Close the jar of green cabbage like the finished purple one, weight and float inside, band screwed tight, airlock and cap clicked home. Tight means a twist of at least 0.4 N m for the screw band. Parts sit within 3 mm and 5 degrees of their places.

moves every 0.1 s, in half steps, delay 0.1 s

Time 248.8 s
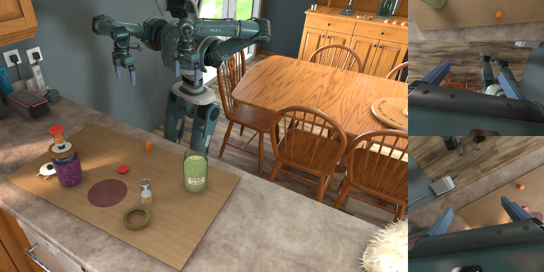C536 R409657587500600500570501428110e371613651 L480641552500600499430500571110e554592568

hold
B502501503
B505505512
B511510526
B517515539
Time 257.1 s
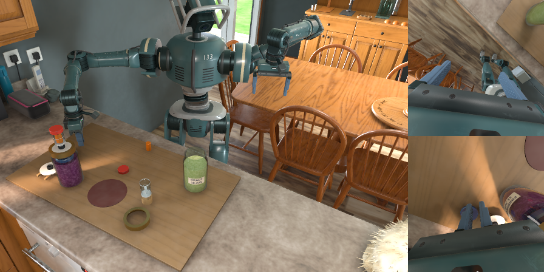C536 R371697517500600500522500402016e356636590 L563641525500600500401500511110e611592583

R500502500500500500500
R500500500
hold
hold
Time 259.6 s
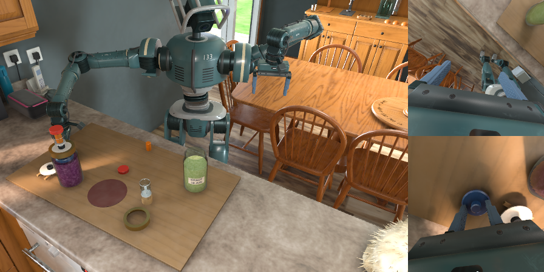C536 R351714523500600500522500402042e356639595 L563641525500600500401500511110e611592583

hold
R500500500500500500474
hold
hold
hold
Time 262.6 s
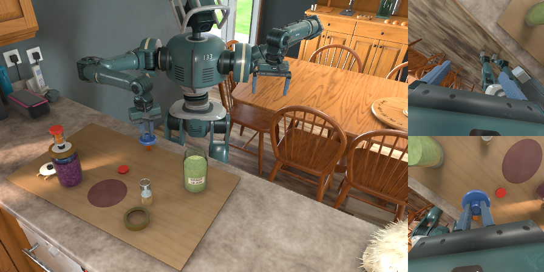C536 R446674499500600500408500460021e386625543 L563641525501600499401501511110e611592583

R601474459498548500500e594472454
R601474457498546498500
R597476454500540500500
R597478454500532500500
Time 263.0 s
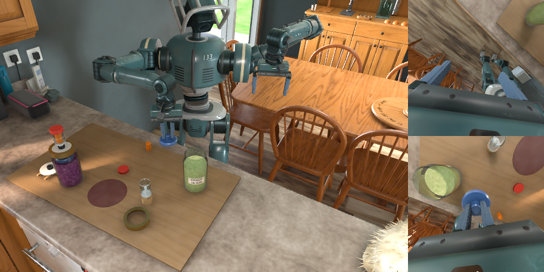C536 R470668490500600500400500497021e411620531 L563641525501600499401501511110e611592583

R596480452498524500500
R585486458498516500500
R565496467
R538502478
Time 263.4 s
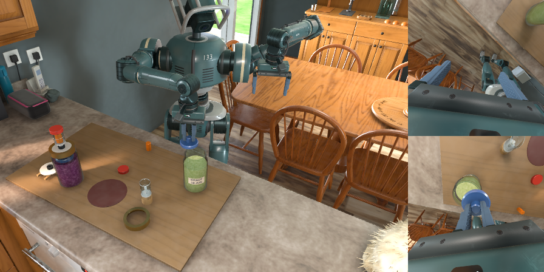C536 R487665482500600500401500512021e429618528 L563641525501600500401501511110e611592583

R514502488
hold
hold
hold
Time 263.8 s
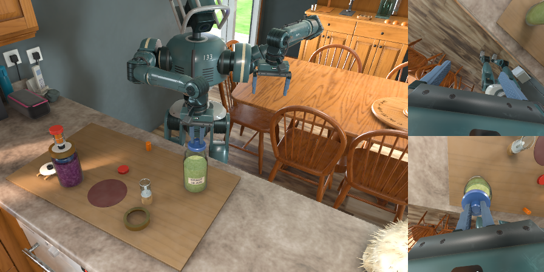C536 R492665479500600500401500513021e436619528 L563641525500600500401501511110e611592583

R496520501500502500500
R489536502
R490538500
R496528499
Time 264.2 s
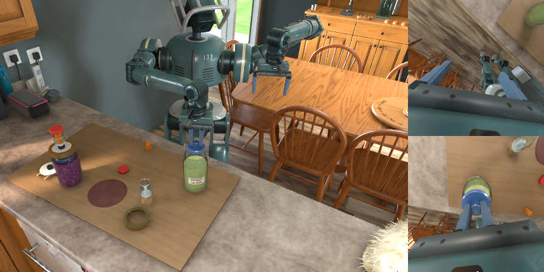C536 R491670479500600500401500513021e434622528 L563641525500600500401500511110e611592583

R502522502
R502520500
R500526500
R498538500
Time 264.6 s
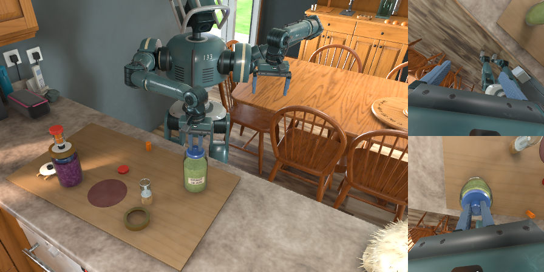C536 R491674479500600500401500513021e433623527 L563641525500600500401500511110e611592583

R498544500
R500540500
R500530500
R500518500
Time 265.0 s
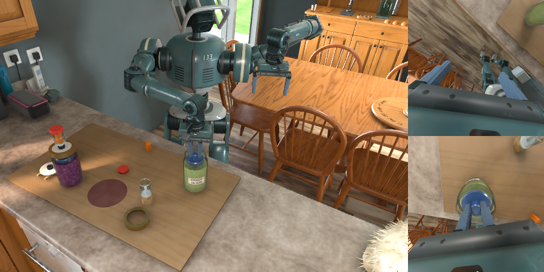C536 R491682479500600500401500513021e433628527 L563641525500600500401500511110e611592583

R500510500
hold
hold
R500504502500498500513
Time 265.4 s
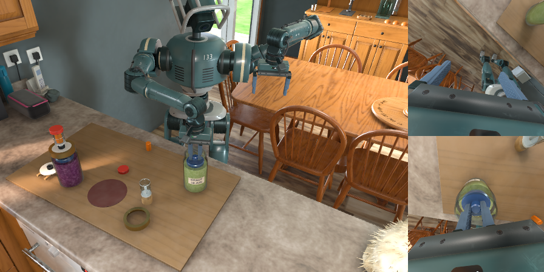C536 R491684479500600499401500513021e433628527 L563641525500600499401501511110e611592583

R500500502
hold
R500492500
R500472500
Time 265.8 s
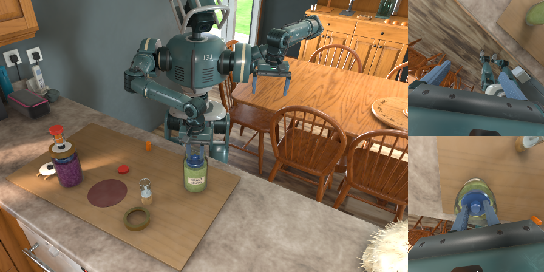C536 R491684479500600499401500513034e433628527 L563641525500600500401500511110e611592583

R500448500
R490434508500502500500
R478434522500506500500
R455436539500516498500
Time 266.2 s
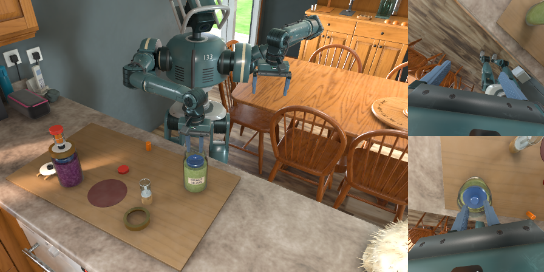C536 R489674480500600499401500514034e432624527 L563641525500600500401500511110e611592583

R434438551500528498500
R419444559502542500500
R413452558502554500500
R407460557502560500500
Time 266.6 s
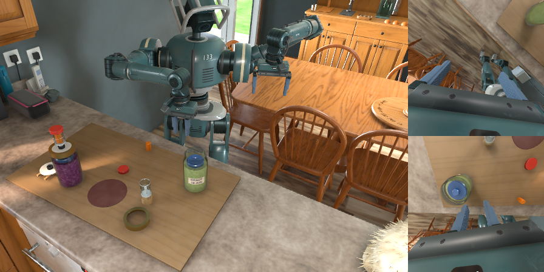C536 R476661491500600499407501536034e415617531 L563641525500600500401500511110e611592583

R403466554502564500500
R400470551502564500500
R396474547502564500500
R391480542502566500500
